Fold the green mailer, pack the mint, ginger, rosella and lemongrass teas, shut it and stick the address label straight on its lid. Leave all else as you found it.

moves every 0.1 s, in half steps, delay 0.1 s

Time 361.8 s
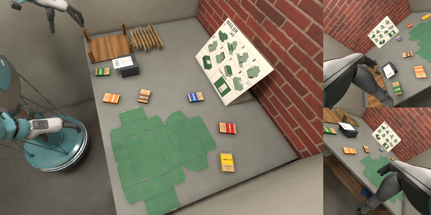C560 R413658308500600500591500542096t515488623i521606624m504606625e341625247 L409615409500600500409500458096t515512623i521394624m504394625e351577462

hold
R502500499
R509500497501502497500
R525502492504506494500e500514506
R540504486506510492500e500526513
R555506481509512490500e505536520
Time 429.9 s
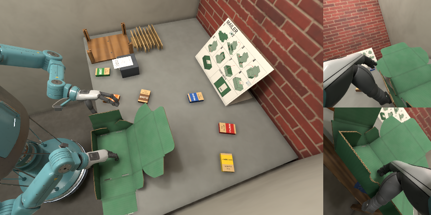C560 R443705292497600491590506542096t516492623i522606624m504605625e375684240 L445674345556576467418548470096t516507623i521394624m504394626e363671415

hold
Rm501496501
hold
hold
hold
Rm501496502
hold
Rm501497502
hold
Rm500497502
hold
Rt501500500
Rm501498501
hold
hold
hold
Rt499500500
Lt502500500
hold
Rm500499501
hold
hold
hold
Rm501499502
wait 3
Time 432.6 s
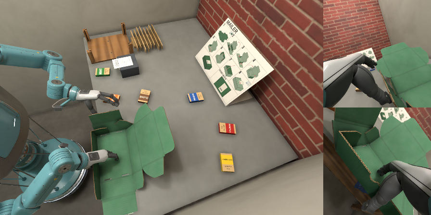C560 R442705292497600491590506542096t515492622i522606624m504606625e375684240 L445674345556576467418548470096t516507623i521394624m504394626e363671415

hold
hold
hold
Rm500500501
Rt499500500
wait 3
Rm501500500
hold
hold
Rm501500501
hold
Rt501500500 Lt501500500
hold
Rm501500502
hold
hold
R500520500t499506502i499495501m500495501 L510506499489504510500e505488509
R503520501i499494501m500493501 L516510499477508520500
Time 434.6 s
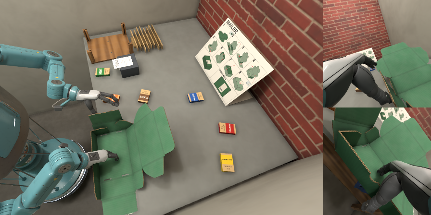C560 R442705292498600491590506542096t516493623i521605624m504606625e375684240 L446675344554576464416546470096t516507623i521394624m504394626e363671415

R505520502m500493501 L522514501472510524500
R504520501t499503501m501493501 L521516499472510524500t501499500
Rm501494502 L523518499472510522500
L523522499474510522500
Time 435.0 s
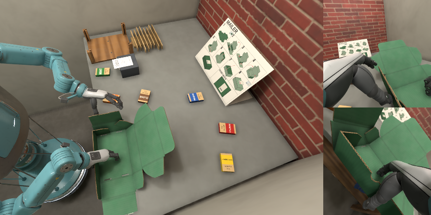C560 R444705293497600491590506542089t515497624i521600625m504601625e376683240 L449678343538575446408524470096t516507623i521394624m504394626e364667418

L523526499474510524500
L524528496472510524500
Rt501500501 L523528494472508524500
Rm500495502 L523532494472508524500
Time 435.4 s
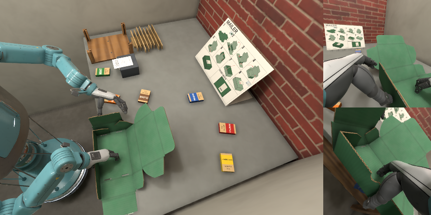C560 R444705293497600491590506542089t515497625i521600625m504601625e376683240 L453683342521568430403502474096t516508623i521394624m504394626e366665419

L522536490472510524500
R497520499t501502500 L523538492474508522500e517490494
Rt501502500 L517542500476498521500
L513546508477486520500
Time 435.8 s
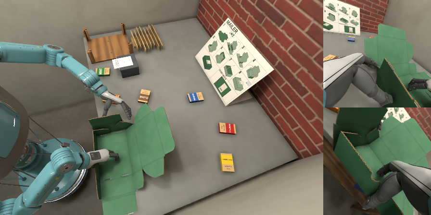C560 R444705293498600491590506542089t515496625i521600625m504600625e376683240 L456689341507555417404482480096t516508622i521394624m504394626e369664417

L513546506481478519500
L515538501482474517500
L517528494486482515500
Rm501496501 L519518487489496512500t500499501
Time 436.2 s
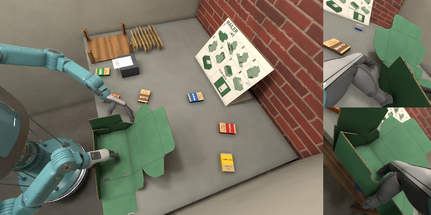C560 R444705293498600491590506542088t515497625i521600625m504600625e376683240 L459697341513545412411467469096t516508622i521394624m504394626e368669413

L518510483494514506500
L515506482496528501500
L516504484497536499500t499497500
L513500483496534501500
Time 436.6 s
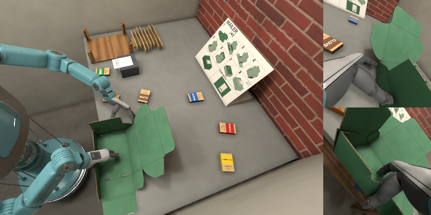C560 R444705293497600491590506542089t516497625i521600625m504600625e376683240 L461698338497542409408463486096t516509623i521394624m504394626e374665409

L494484483498522513500
Rm501497502 L475470483500508525500e517470511
L471470483504496530500
L477476482503488528500t502500501
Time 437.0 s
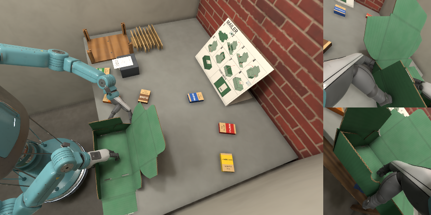C560 R444705293497600491590506542089t516496625i521600625m504600625e376683240 L457693335483540410413450494096t514507622i521393624m504394626e379660409

L490486482504480524500
L498492482504472518500t503496501i500506502m500506500
L500500483507468508500t503497501i500503501
L502504480508468499500t504497501
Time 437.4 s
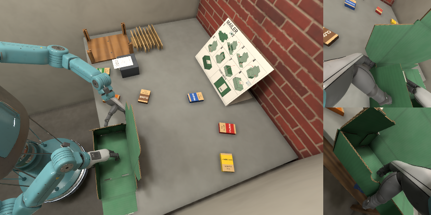C560 R444705293498600491590506542089t516496625i521600625m504600625e376683240 L456691332494541409422441478096t513507623i521397625m505393625e379658411

L500506481512470492500t505497501m499507501
L497508480514472487500m499507501
Rm500498501 L494512481519480481500
L492514484521488476500
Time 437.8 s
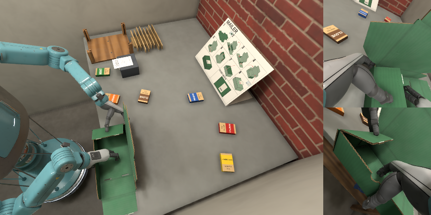C560 R444705293498600491590506542089t516496625i521600625m504600625e376683240 L457692329515550415423451458095t518507623i521397625m504395625e378661410

L492516484525494474500t500498500m500506500
Rm500498502 L493516486523498475500t498499500e496516489
L494512489516500484500
Lt496499500m500503501
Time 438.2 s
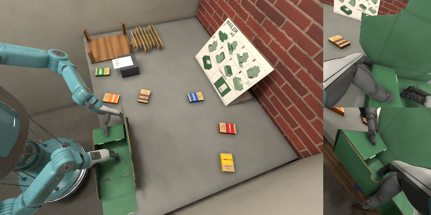C560 R444705293497600491590506542089t516496625i521600625m504600625e376683240 L456695328525558423418470451093t521505623i521396625m504398625e377664408

Rm501498502 Lt495499500
Lt494499500m500502501
hold
Lt493499500
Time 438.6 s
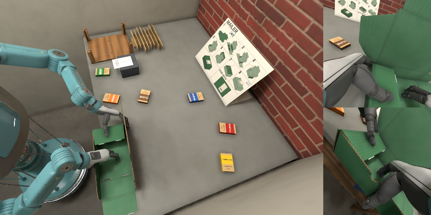C560 R444705293498600491590506542089t516496625i521600625m504600625e376683240 L456695328526559423418471450093t520505623i521396625m504398625e377664408

Lm500501500
Rm501499501 Lt493499500
Lt493499500
Lt492499500
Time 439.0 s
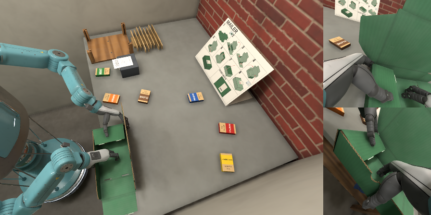C560 R444705293498600491590506542089t516496625i521600625m504600625e376683240 L456695328526559423418470450093t519504624i521396625m504397625e377664408

Lm500501501
Li500502501m500500501
Lt493500499
hold
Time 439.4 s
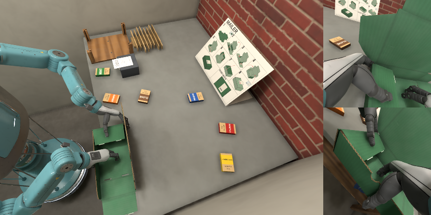C560 R444705293498600491590506542089t516496625i521600625m504601625e376683240 L456695328526559423419470450093t517504624i521395624m504397626e377664408

Lt493500499m500500499
Li501503501m500499499
Lt493499500
hold
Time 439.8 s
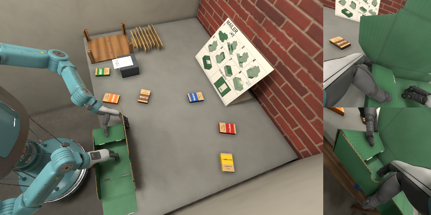C560 R444705293498600491590506542089t516496625i521600625m504601625e376683240 L456695328526559423419470450093t516504623i521396625m504396625e377664408

Lt493499500
hold
Li500503501
hold
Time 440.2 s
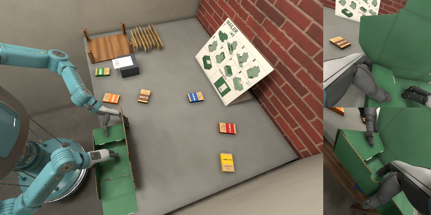C560 R444705293498600491590506542089t516496625i521600625m504601625e376683240 L456695328526559423419470450093t516504624i521397625m504396625e377664408

hold
hold
Rm500499502
hold
hold
Rt500501500
hold
Li501502501
hold
Rm501499501
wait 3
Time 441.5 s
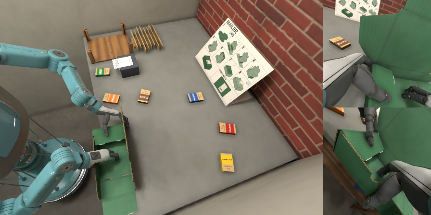C560 R444705293497600491590506542089t516497624i521600625m504600625e376683240 L456695328526559423419470450092t516504624i521397625m504396625e377664408

hold
Lt495499500i500503501
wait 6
Rm501500502
hold
Lt495500499
hold
hold
Lt496500500
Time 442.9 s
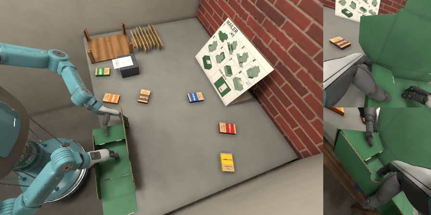C560 R444705293498600491590506542088t516497624i521600625m504600626e376683240 L456695328526559423419471450092t515504623i521396625m504396625e377664408

Li500502501
Rm501500501 Lt497500500
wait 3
Lt498500500
hold
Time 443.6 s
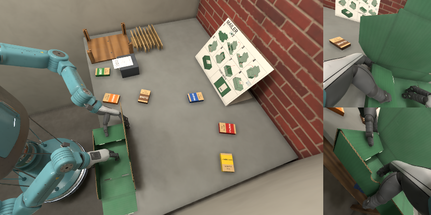C560 R444705293498600491590506542089t516497624i521600625m504600625e376683240 L456695328526559423419471450093t515504624i521396625m504396625e377664408

hold
hold
Lt498500500
hold
hold
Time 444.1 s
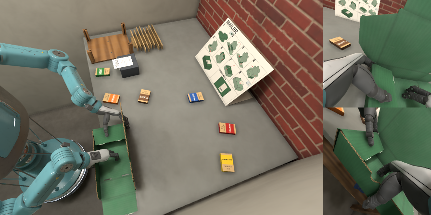C560 R444705293498600491591506542089t516497624i521600625m504600625e376683240 L456695328526559423419471450093t515504624i521396625m504396625e377664408

hold
L498504494502500499500t498499500i500504501m500503500
Rm500501501 L494500502506490498500t498502499i500501500m500498500
L493496511507480496500i500499500m500497500
Rm500501501 L494494515509476495500t498502499
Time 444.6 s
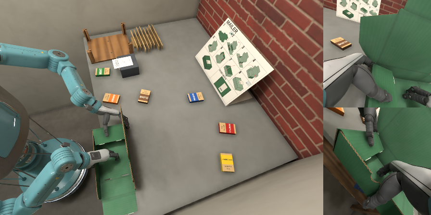C560 R444705293497600491590506542089t516496624i521600625m504600625e376683240 L456695329530560426421472445094t516506623i521398625m504396625e376665407

L497498516511474496500i500497499
L502500512511472496500i500497499
L503500509511474494500t498495502i500499500m500503500
L495498504513482494500t498495501m500502500
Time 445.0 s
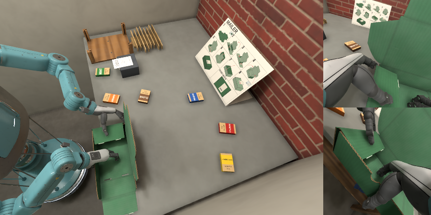C560 R444705293497600491590506542089t516496624i521600625m504601625e376683240 L455693332545564437432479430096t516509623i521396625m504394625e376668403

L487494498517488494500t498492503i500503501m500505500
L481494494520492495500t497494501m500503500e511498483
L481494494521494495500t497497501i500503500
L483492493523498492500t498501500i500503500m500503500
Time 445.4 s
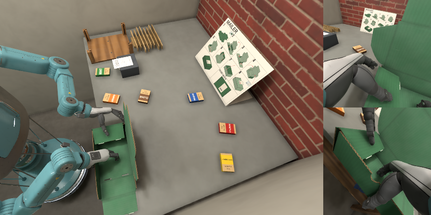C560 R444705293497600491590506542089t516496624i521600625m504601625e376683240 L452692332552568449437490423088t517502625i521399626m504399625e378668399

L486490490526502491500t498501499i500503499m500505500
Rm500501502 L490490489530504488500t498500500i500500501m500501500
L494490487532506487500t498491500i500505501m500502500
L494490487532506487500t498484501i500511502m500505501
